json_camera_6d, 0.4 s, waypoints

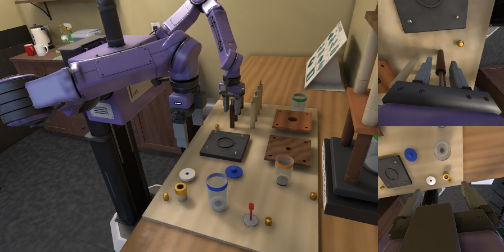R 5 14 667, 10 84 53, -39 53 -76, 94. L 181 -68 1070, 10 84 53, -79 -26 56, 42. Base. Camera 627, -10 -84 -53
{"right": {"position": [0.005, 0.014, 0.667], "rotation": [0.916, 0.128, -0.380, -0.387, 0.528, -0.756], "gripper": 0.094}, "left": {"position": [0.181, -0.068, 1.070], "rotation": [-0.607, 0.474, -0.638, -0.789, -0.263, 0.555], "gripper": 0.042}, "base": [0.000, 0.000, 0.000]}

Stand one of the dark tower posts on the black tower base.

{"right": {"position": [0.005, 0.013, 0.667], "rotation": [0.916, 0.124, -0.381, -0.387, 0.525, -0.758], "gripper": 0.094}, "left": {"position": [0.182, -0.062, 1.074], "rotation": [-0.607, 0.474, -0.639, -0.789, -0.259, 0.557], "gripper": 0.042}, "base": [0.000, 0.000, 0.000]}
